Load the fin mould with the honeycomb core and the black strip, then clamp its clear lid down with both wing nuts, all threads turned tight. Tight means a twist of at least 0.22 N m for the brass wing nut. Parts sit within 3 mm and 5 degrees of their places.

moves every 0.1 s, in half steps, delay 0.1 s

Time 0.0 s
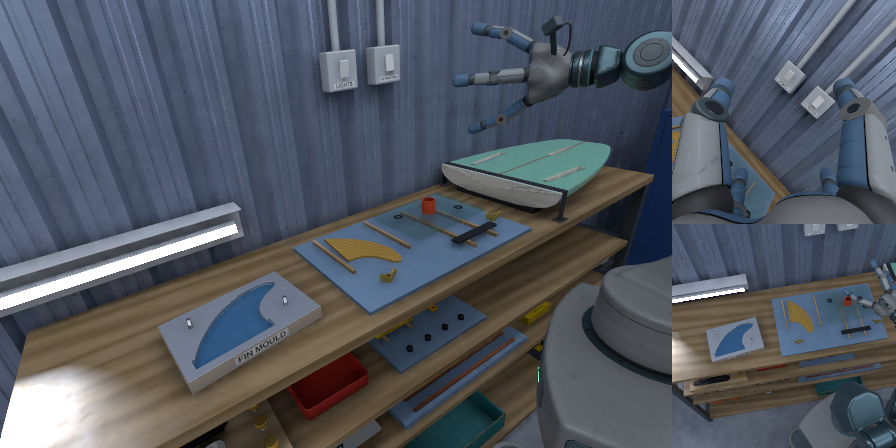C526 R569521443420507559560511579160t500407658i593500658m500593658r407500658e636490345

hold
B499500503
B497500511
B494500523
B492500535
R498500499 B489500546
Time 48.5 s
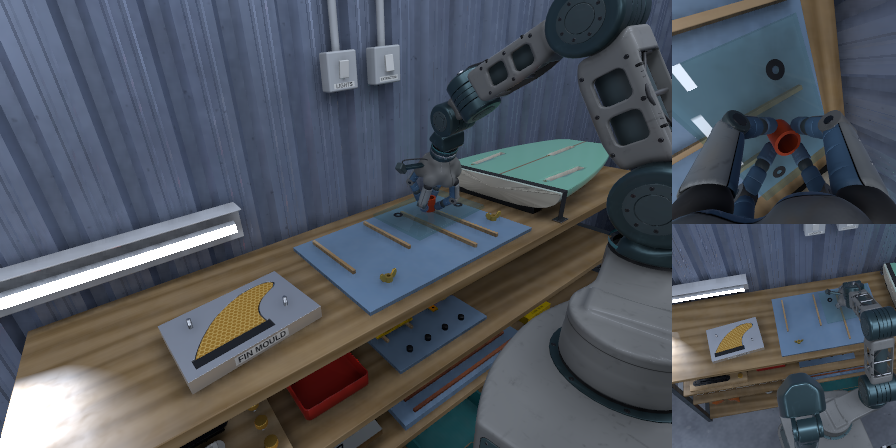C526 R552594471492589544558468575032t500475657i525500658m500525658r474500657e589498390

R437448444t500515493i477500488m500477488r522500489
R415480423498498499500t500516492i476500488m500476487r523500488
R402496413
R400498412498498499500i477500488e462500481
R402498413e458506481
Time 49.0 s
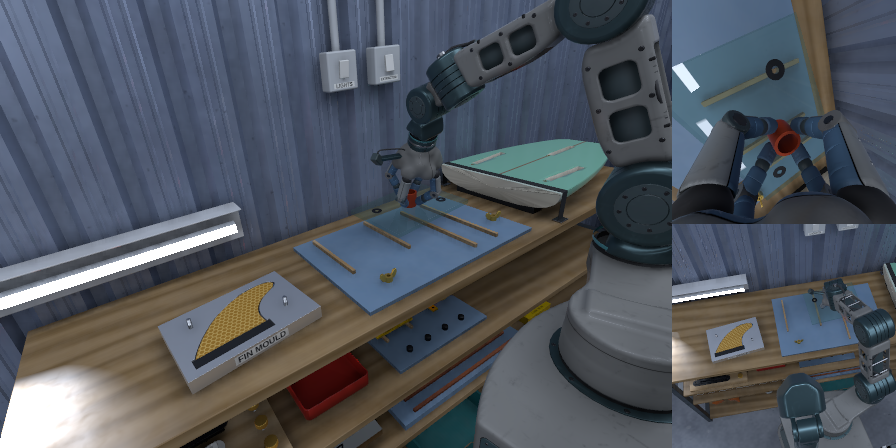C526 R531585453491590543557469576031t500475657i525500657m500525657r475500657e583494381

R403498414498498499500
R402498413
R402496413498496499500
R403496414
R405498415497498501500
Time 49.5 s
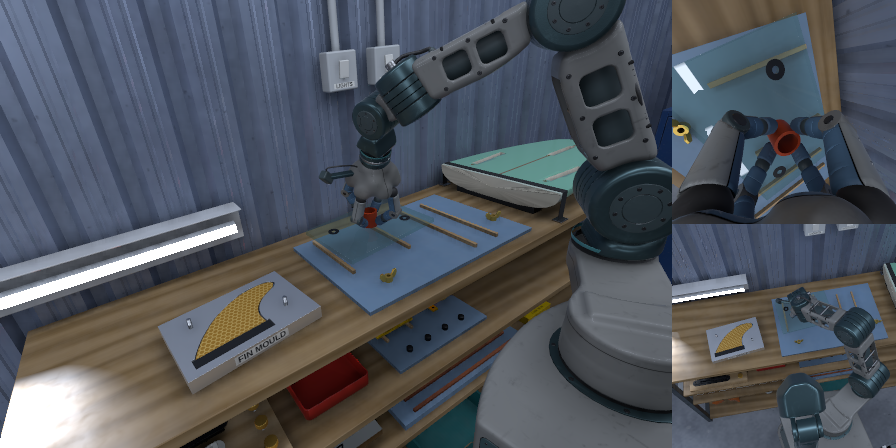C526 R508585432491590542555469578031t500475657i525500657m500525657r475500657e571496378

R403498414497498501500
R403498414
R403498414500496500500
R403498414
R405496415498498499500e418530466
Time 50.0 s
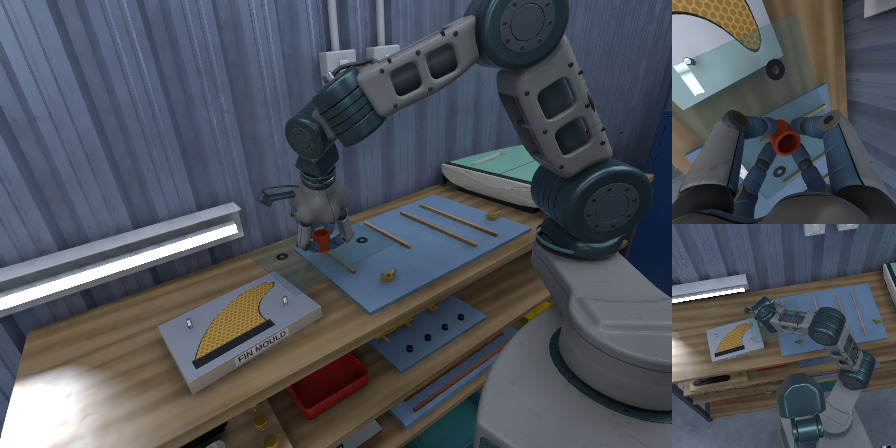C526 R482585409491591540553470579031t500475657i525500657m500525657r475500657e551499373

R408498419497498501500
R415502423
R421502429500498500500
R425502433
R433504440
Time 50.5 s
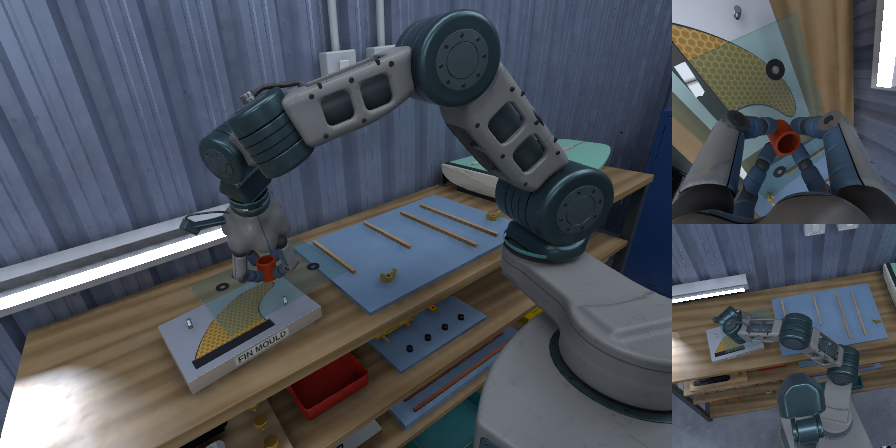C526 R457585387491592539552471580031t500475657i525500657m500525657r475500657e529507363

R454502456
R471500475
R488498489
hold
hold
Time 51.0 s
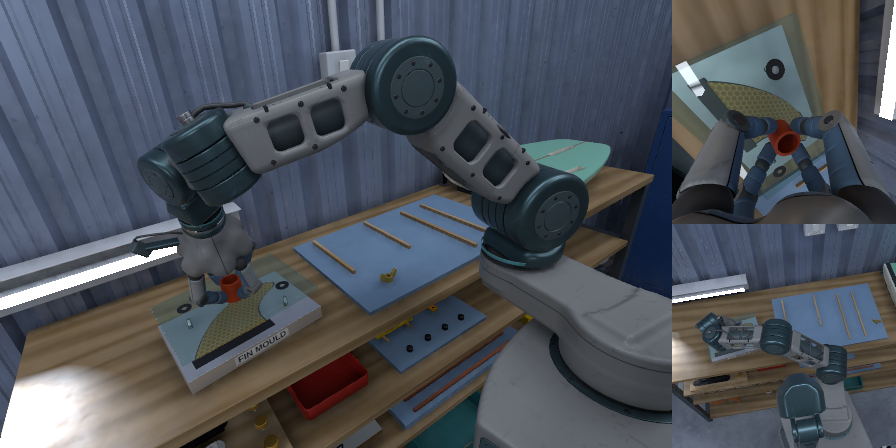C526 R446586377491592539552471580031t500475657i525500657m500525657r475500657e517511356

Ri477499489r523499488
hold
R500496500
hold
Rt500515493i477499488m500476488r524499487
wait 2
R503504499
R503510499
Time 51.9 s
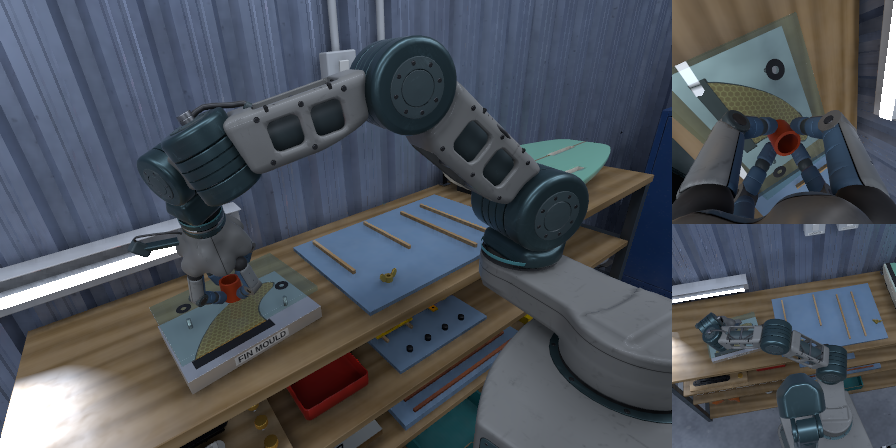C526 R446586377490592539552471581031t500475657i525500657m500525657r475500657e517511356

R502512501499502502500
R500514500i477499489r523499488
R501514498498500499500i477499489r524499488
R501514498i477499489r524499487
R500514500i477499489r524499487
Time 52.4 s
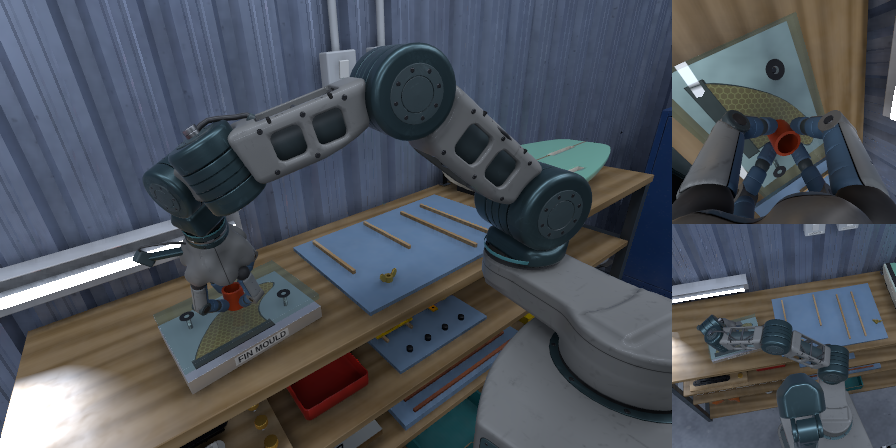C526 R446591377491592538552472580031t500475657i525500657m500525657r475500657e517512356

R502514501i477499488r524499487
R502512501i477499488r524499487
R500508500i477499488r524499487
Ri477499489r524499487
R501498498i477499489r524499487
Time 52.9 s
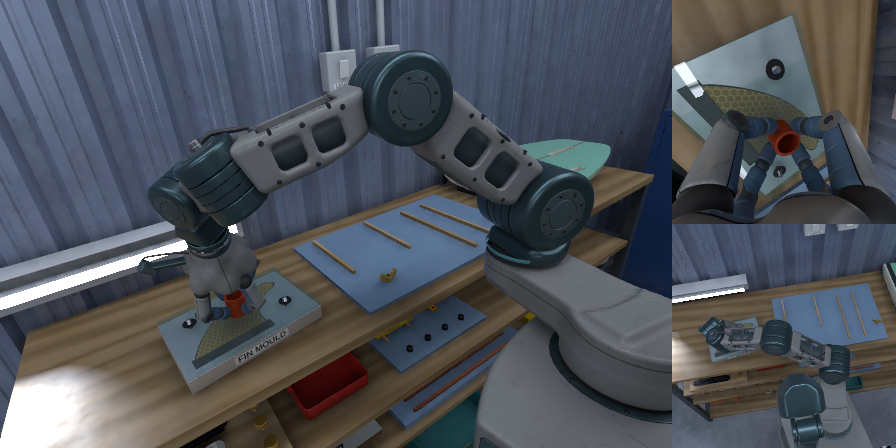C526 R446595377491592538552472580031t500475657i525500657m500525657r475500657e516514357

Ri477499489r524499487
Ri477499489r524499487
Ri477499489r524499487
Ri477498489r524499487
R500500500t500512495i483499492m500482492r518499491
Rt500504499i494500498m500494498r506500498
Rt500499500i501500500m500501500r499500500
Rt500497500i503500500m500503500r497500500
Rt500495500i505500500m500505500r495500500
Rt500489500i511500500m500510500r489500500
Rt500491500i509500500r491500500
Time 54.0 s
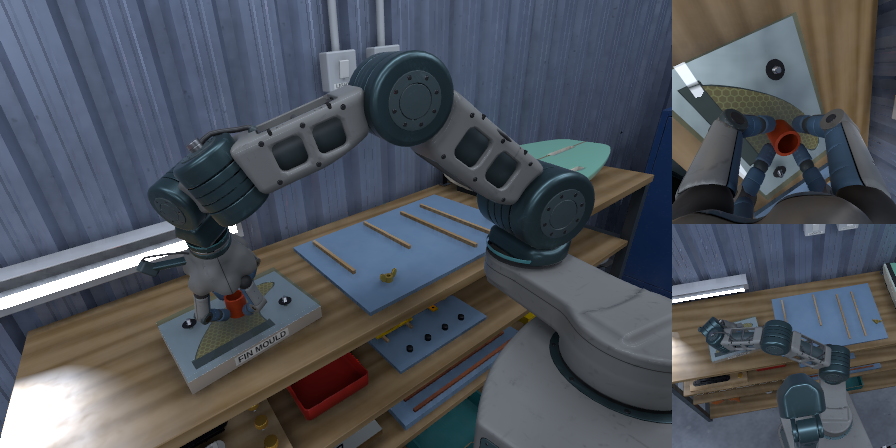C526 R446595377491592538552472580043t500469658i531500658m500531658r469500657e517514357

Ri506500500m500506500r495500500
Rt500499500
hold
hold
R502498501
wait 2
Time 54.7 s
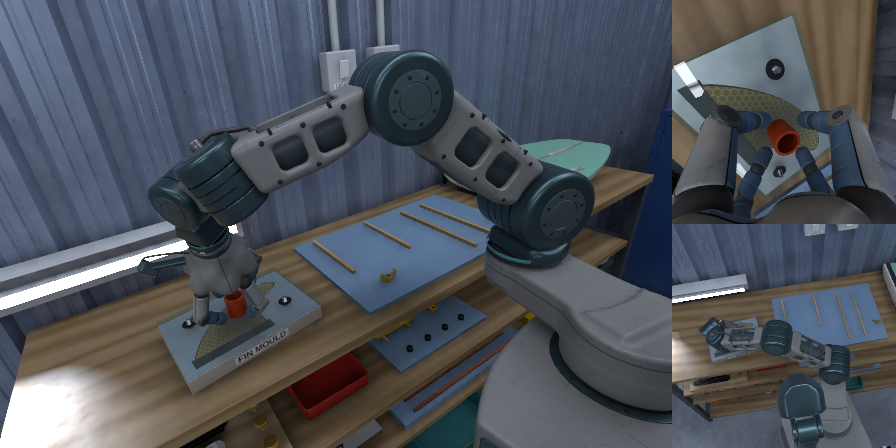C526 R446595377491592538552472580054t500464658i537500658m500537658r464500657e517514357

hold
R500482500
R502460501500498500500
R517438503499488502500
R538428510496474503500
R565446518496456503500
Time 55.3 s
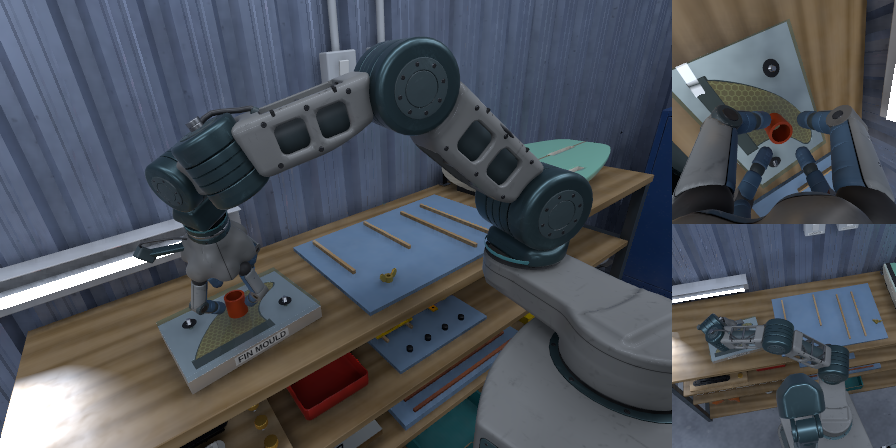C526 R447587377489592538549472582054t500464658i537500658m500537658r464500657e520510357

R586474523500440500500
R599490523507430492500
R604496523514424483500
R604498523520422477500
R603498525523422476500
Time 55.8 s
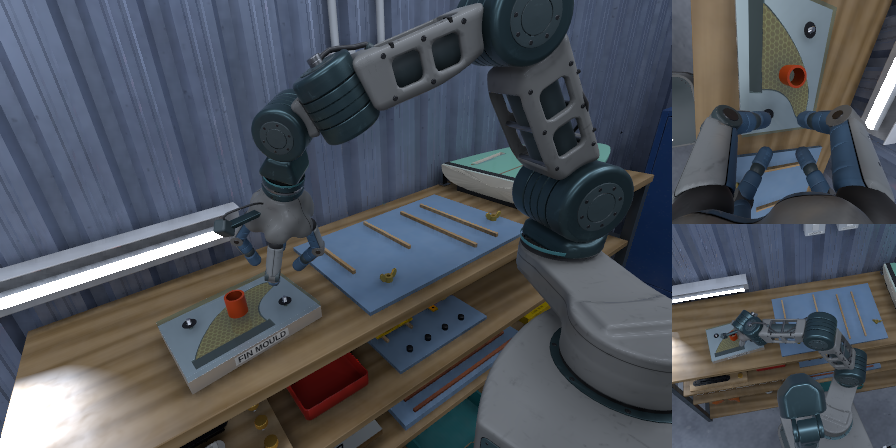C526 R470579383474592531496467594054t500464658i537500658m500537658r464500657e553496367

R605498526525422475500
R607498525525422475500
R609500526523422474500
R611504527523426474500e606492502
R612516528522438478500e601496495
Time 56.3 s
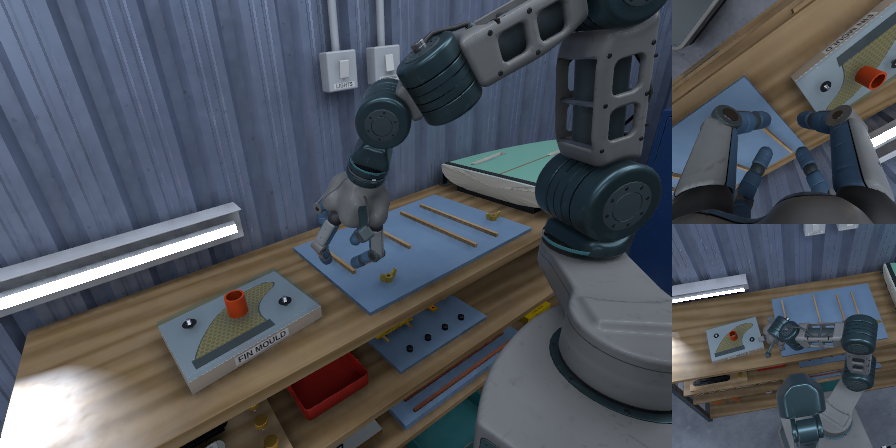C526 R498579390470590531429457556054t500464658i537500658m500537658r464500657e581490371

R607524525518450480500
R581522520510466485500
R552516513505482491500
R526508507503492495500
R508502502501498498500
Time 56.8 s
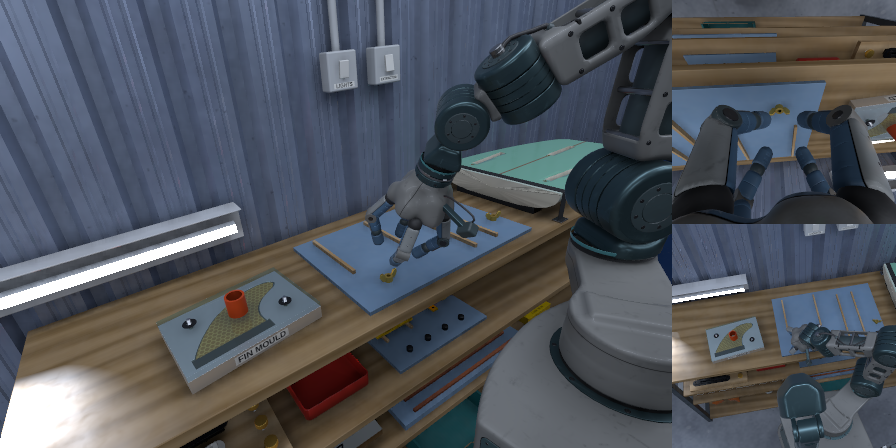C526 R522584396470590532408464516054t500464658i537500658m500537658r464500657e603490370

hold
hold
hold
R491512509492500493500t500505500i495500500m500494500r505500500
R485526515483500486500
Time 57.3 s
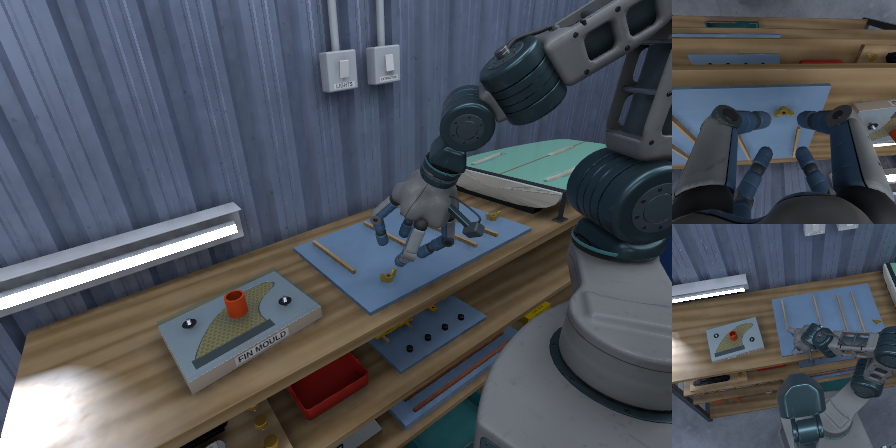C526 R523584396471591531407466515054t500464658i537500658m500537658r464500657e604490370

R482534520479502479500t500505500i495500500m500494500r505500500
R481536522476502477500t500505500i495500500m500494500r505500500
R478538522474500477500t500502499i497500499m500497499r502500499
R480540523475500479500t500507497i489500496m500489496r510500496
R482544520478500481500t500503499i495500498m500495498r504500498
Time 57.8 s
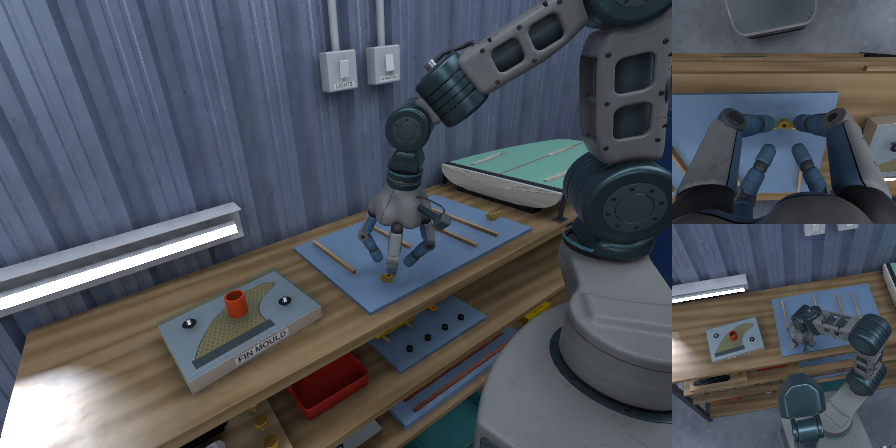C526 R519594401491599511403489521038t500471657i530500657m500528657r471500657e585490374

R487546516484500484500t500508498i488500496m500487495r512500496
R491542509489500491500t500511496i484500493m500483492r517500493
R498532503t500497502i504500503m500505503r496500503
R502516501i509500504
Ri514500506m500516507
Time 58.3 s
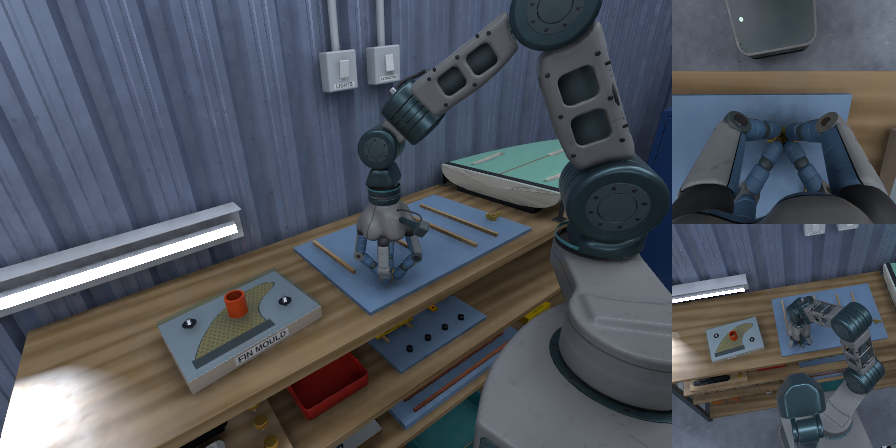C526 R517605403500600500402500521026t500476656i522500655m500521655r478500655e569495382

Rt500497501i506500502m500508502
Rm500503500
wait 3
Rt500512500i488500500m500488500r512500500
hold
Rt500512500i488500500m500488500r513500500
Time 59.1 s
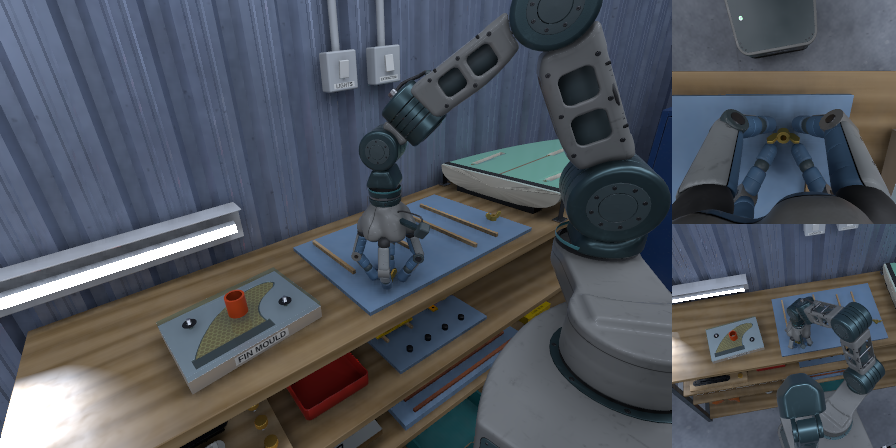C526 R516605403500600500402500521033t500475658i526500658m500526657r474500658e569495382

Ri494500500m500495500r506500500
Rt500501499i498500499m500498499r502500499
Rt500504497i494500496m500494496r506500496
Rt500507496i489500494m500489494r511500494
Ri489500494m500488494r512500494
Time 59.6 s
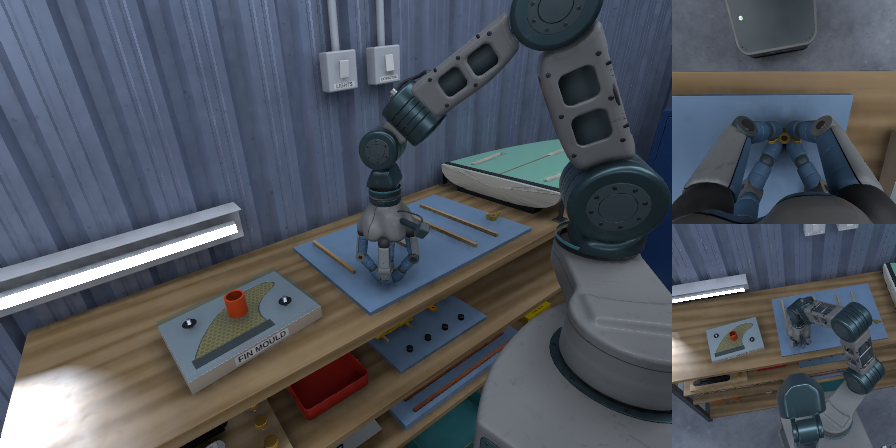C526 R516604403500600500402500521015t500484658i517500658m500518658r483500658e569495382

Rm500489495
R500500500
hold
hold
R500488500
R498470499
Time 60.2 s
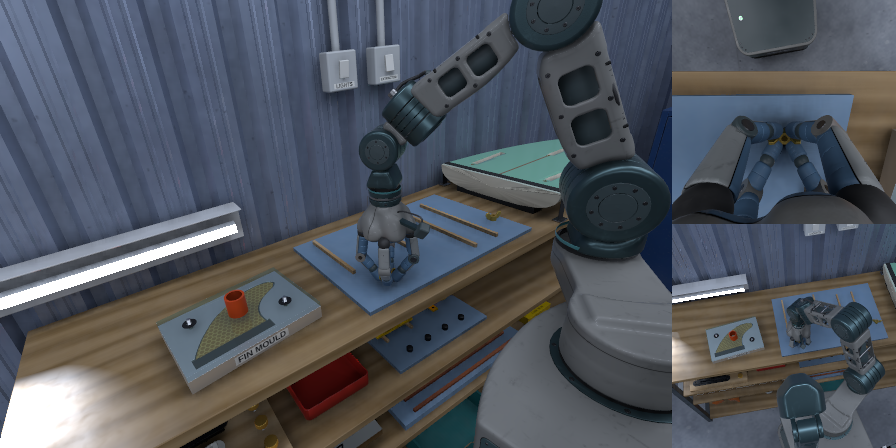C526 R516605403500600500402500521013t500485657i516500657m500517657r484500657e569495382

R492444498
R485424494502496501500
R468422487508480507500
R453434478515464515500
R443460475522450519500
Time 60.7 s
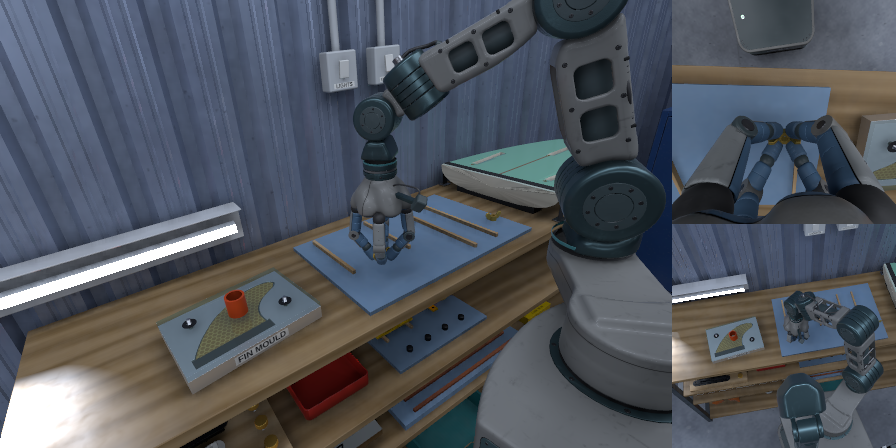C526 R513589402497600502401497515013t500485657i516500657m500517657r484500657e575492378

R439484473528442520500
R431496471530438517500
R426498468528434511500
R416500465516430495500
R409500466506428481500
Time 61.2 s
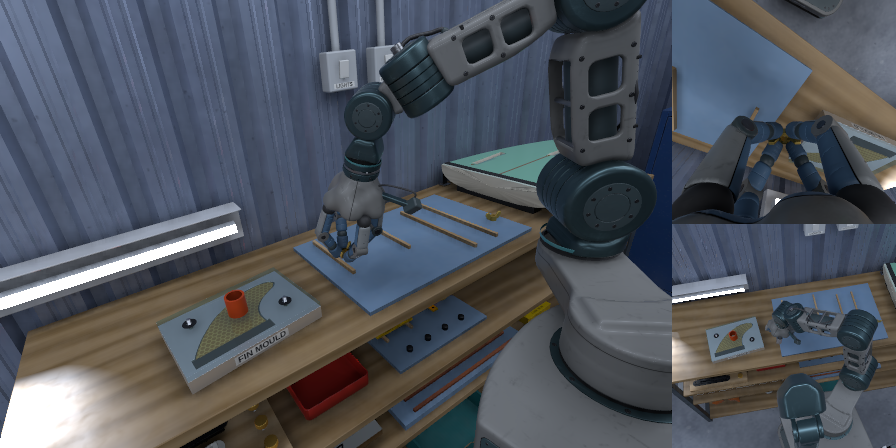C526 R493584394476595518413486453013t500485657i516500657m500517657r484500657e570491374

R408502467498432471500
R416506470492440468500
R425524474489454471500e382542510
R438544479488470477500e393548511
R461544488492486486500
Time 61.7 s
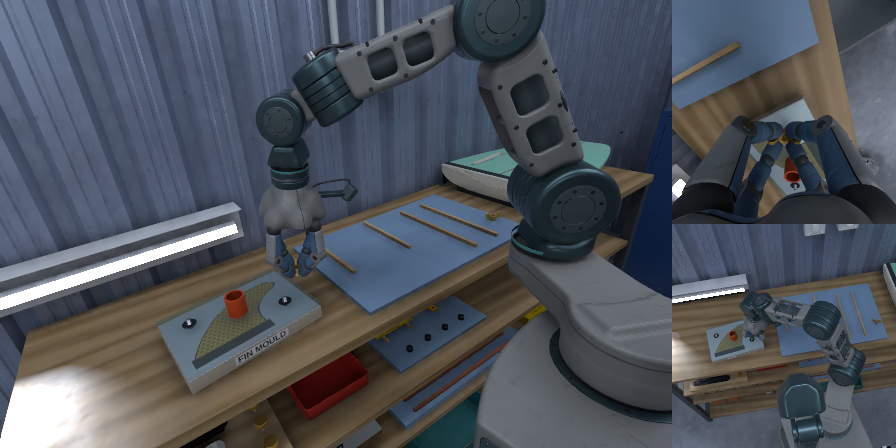C526 R471587385495600504448501415013t500485657i516500657m500517657r484500657e539500376

R477530492497496494500
R491514495
hold
hold
hold
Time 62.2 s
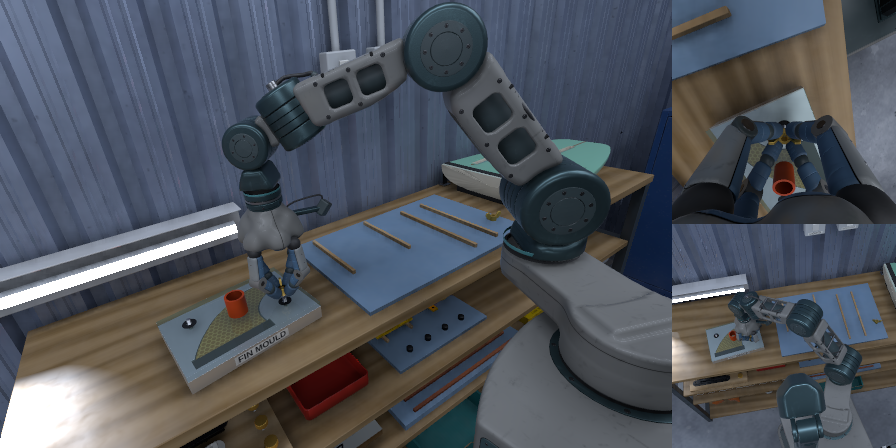C526 R466593384501600501451501413013t500485657i516500657m500517657r484500657e533503377

hold
hold
hold
R502508501497498501500
R502514501
R501514503
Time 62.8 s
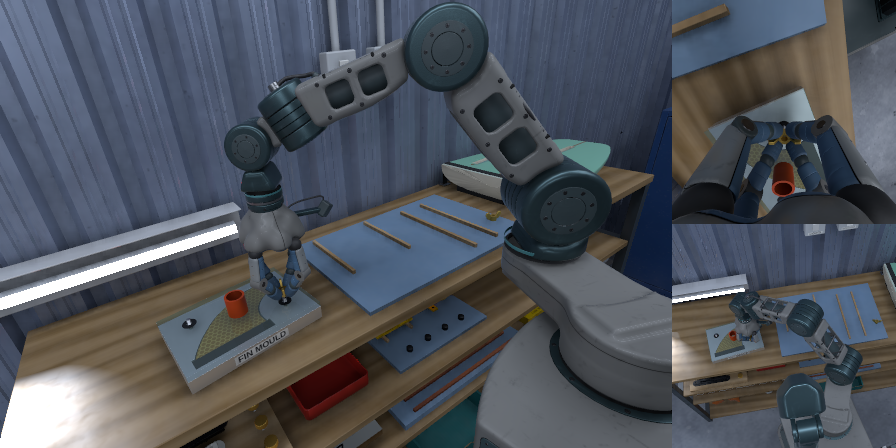C526 R467594384500600500452500412013t500485657i516500657m500517657r484500657e534503377

R500510500
R500508500
R500506500
hold
hold
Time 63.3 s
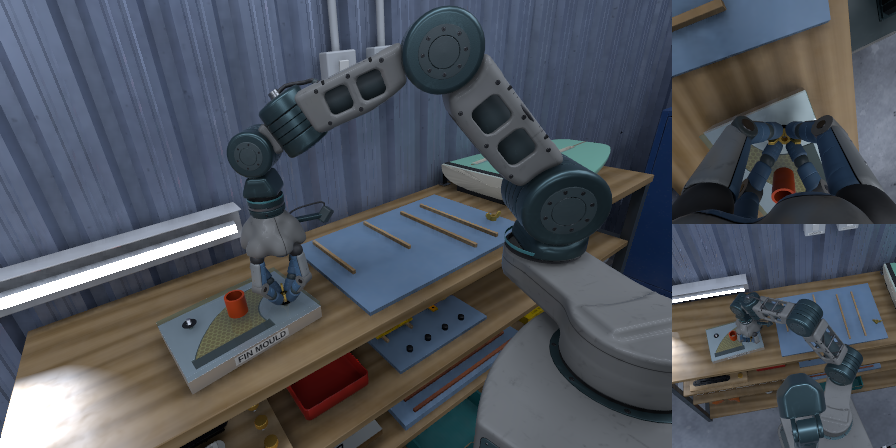C526 R467596384500600500452500412013t500485657i516500657m500517657r484500657e533504377

hold
R500500500500520500500
R500500500500540500500
R500502500500560500500
R500502500500576500500
R500500500500582500500
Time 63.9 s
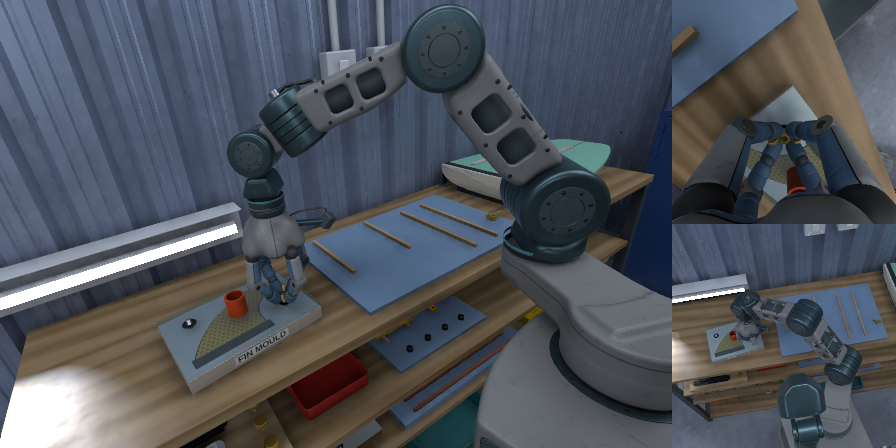C526 R467596384500600500425500434013t500485657i516500657m500517657r484500657e533503377

R500500500500574500500
R500502500500546500500
hold
hold
R500500500498500499500
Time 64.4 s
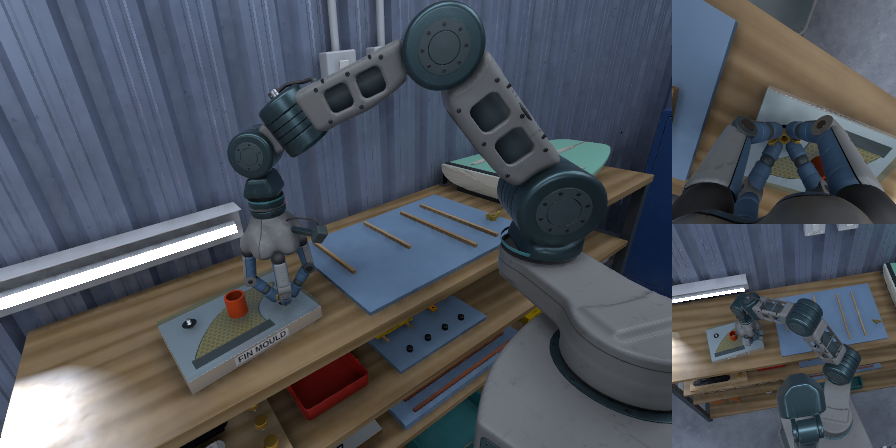C526 R467597384500600500404500472013t500485657i516500657m500517657r484500657e533503377

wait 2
Rt500505498i493501497m500492496r508501496
Rt500502499i498500499m500497499r503500499
Rt500499500i501500500m500501500r499500500
Rt500497500i503500500m500503500r497500500
Rt500495500i505500500m500505500r495500500
Rt500482499i517500499m500518499r482500499
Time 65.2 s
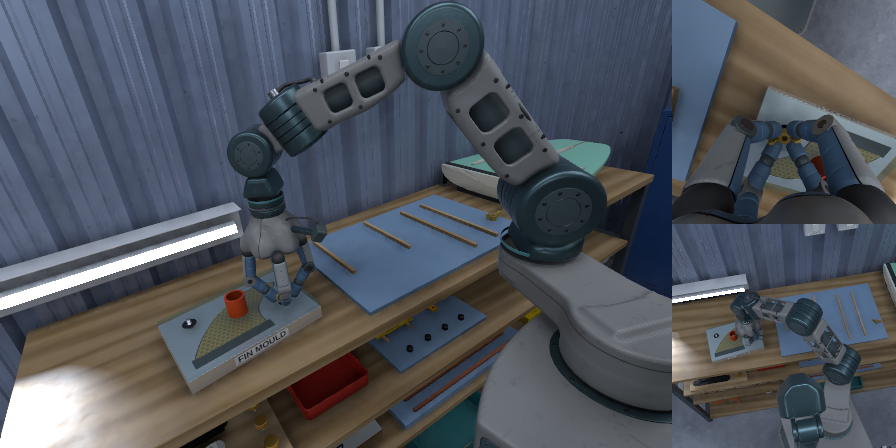C526 R467596384500600499404500472017t500483657i518500658m500518658r482500658e533503377

Rt500478500i521500500m500520500r478500500
Rt500483500i517500500r483500500
hold
hold
hold
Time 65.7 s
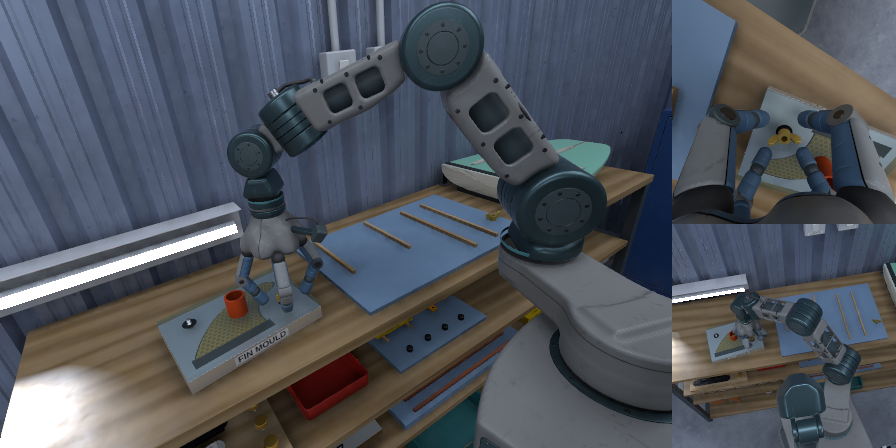C526 R467597384500600499404500472060t500461657i539500657m500539657r461500658e533503377

R500498500
R504494505
R518492526
R536492547
R551494544
